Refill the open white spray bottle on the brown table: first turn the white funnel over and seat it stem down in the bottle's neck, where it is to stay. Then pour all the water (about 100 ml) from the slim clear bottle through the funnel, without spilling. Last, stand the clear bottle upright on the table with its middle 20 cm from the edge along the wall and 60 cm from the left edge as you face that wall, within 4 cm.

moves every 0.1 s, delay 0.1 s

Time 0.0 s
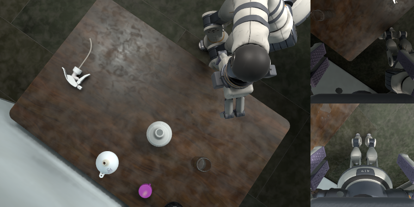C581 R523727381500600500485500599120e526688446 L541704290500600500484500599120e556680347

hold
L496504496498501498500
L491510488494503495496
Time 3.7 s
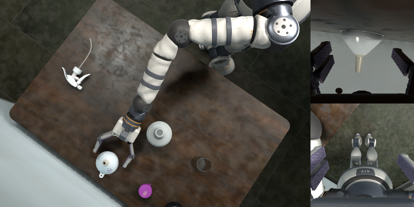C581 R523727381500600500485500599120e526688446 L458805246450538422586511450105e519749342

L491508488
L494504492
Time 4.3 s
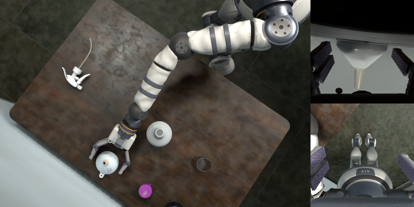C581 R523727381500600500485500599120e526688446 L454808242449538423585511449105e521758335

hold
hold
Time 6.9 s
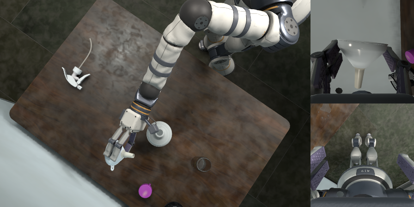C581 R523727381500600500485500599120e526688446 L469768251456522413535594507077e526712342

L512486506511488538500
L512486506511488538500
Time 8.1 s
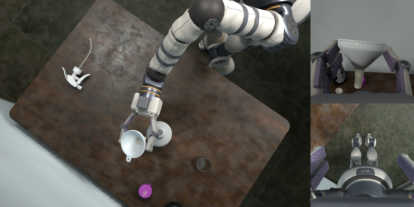C581 R523727381500600500485500599120e526688446 L484754259472496404405519526077e531702340

L534498517485489527500
L540505521477484516500e478539501
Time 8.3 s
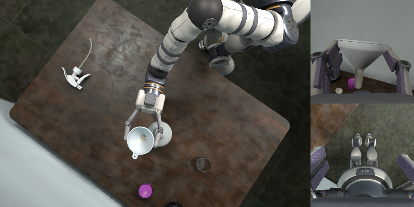C581 R523727381500600500485500599120e526688446 L489752262479486403403496522077e531703340

L534516518480485508500e480541495
L522523510488491504500
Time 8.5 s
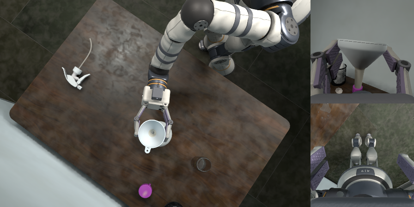C581 R523728381500600500485500599120e526689446 L498755267494467406401489510077e525713341

L511520503494496501500
L505514501
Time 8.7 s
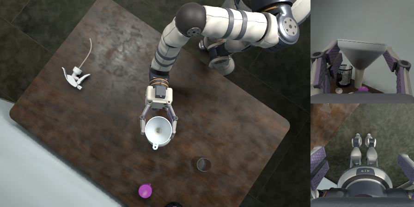C581 R523727381500600500485500599120e526688446 L501759268497463407401488508077e524717341

hold
hold
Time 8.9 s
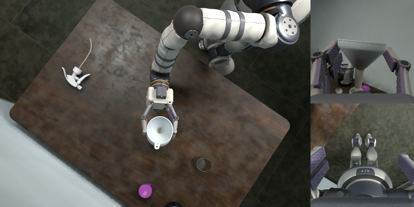C581 R523727381500600500485500599120e526688446 L501761268497462407401489508077e522720340

hold
L500505500
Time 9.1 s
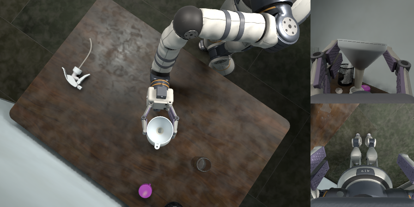C581 R523727381500600500485500599120e526688446 L501761268497462407401489508077e522721340

L500510500
L500515500
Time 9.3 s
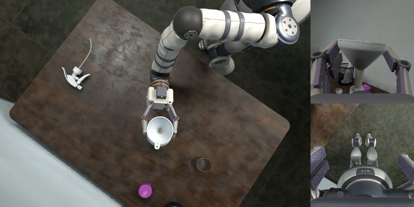C581 R523727381500600500485500599120e526688446 L501762268497462407401489507077e522721340

L500518499
L500519499
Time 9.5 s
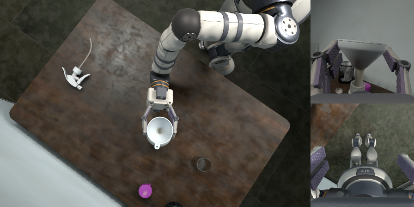C581 R523727381500600500485500599120e526688446 L501765268497462407401489507077e521724340

L500517500
L500513501
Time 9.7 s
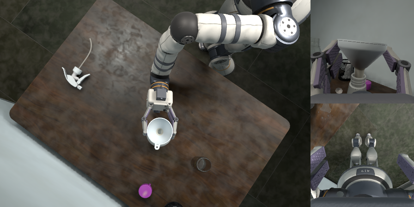C581 R523727381500600500485500599120e526688446 L501770268497462407401489507077e520729339

L500508500501500500526
L500504500
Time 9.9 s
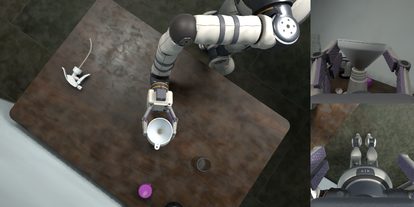C581 R523727381500600500485500599120e526688446 L501772268497462407401489507077e520730338

L500503500
hold
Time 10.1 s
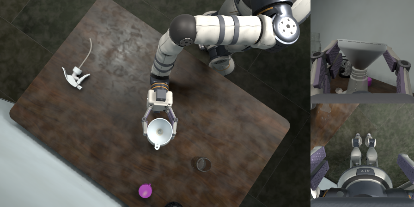C581 R523727381500600500485500599120e526688446 L502772268498463407401489507079e520730338

hold
hold
